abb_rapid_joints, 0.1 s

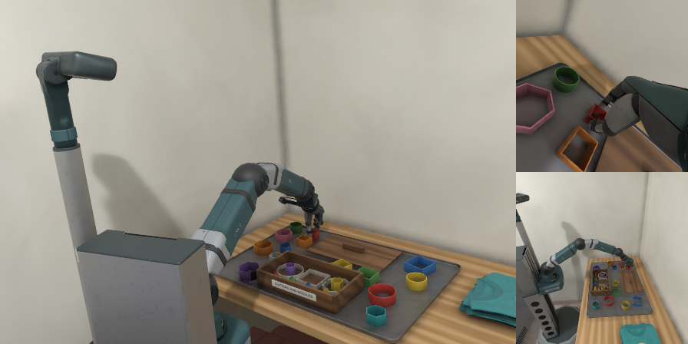R joints 6 53 65 24 9, 799 -54 34, 2 9 -100, 97 -22 0, 16, tips 15 24 125, 15 67 125, 7 44 67. Torso joints 542. Camera -779 -575 780, 87 40 -29, 39 -92 -8
MoveAbsJ [5.7,53.3,65.4,23.8,9.1], vmax, fine, tool0;
g_MoveTo 15.9;
Set_thumb [15.2,24.4,124.5];
Set_index [14.9,66.8,125.4];
Set_middle [6.8,43.7,67.4];
Set_torso [541.8];

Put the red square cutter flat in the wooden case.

MoveAbsJ [5.2,53.9,64.1,24.8,0.0], vmax, fine, tool0;
g_MoveTo 1.3;
Set_thumb [16.1,32.8,122.7];
Set_index [15.9,59.1,123.8];
Set_middle [6.7,43.7,68.0];
